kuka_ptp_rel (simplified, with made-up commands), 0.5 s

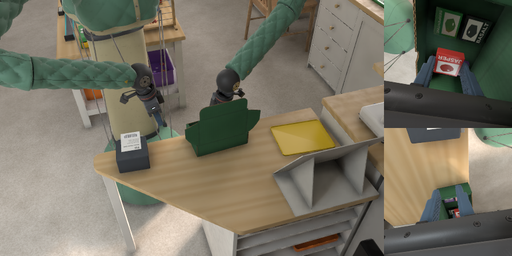R joints 87 34 -121 125 63 -54 16, 532 -27 185, 3 21 -98, -99 13 0, 28. L joints 74 52 -117 117 66 -50 -26, 553 204 78, -4 -20 -98, 99 -13 -1, 45. Torso joints 818. Camera 1491 -292 1068, -67 28 -69, 42 91 -5

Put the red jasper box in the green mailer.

R: PTP_REL {A1 0.01, A2 0.07, A3 -0.01, A4 0.04, A5 -0.03, A6 0.03, A7 -0.02}
L: PTP_REL {A1 -3.46, A2 -1.93, A3 -0.17, A4 -3.78, A5 -2.48, A6 2.54, A7 -0.36}
L: GRIP(59.9)
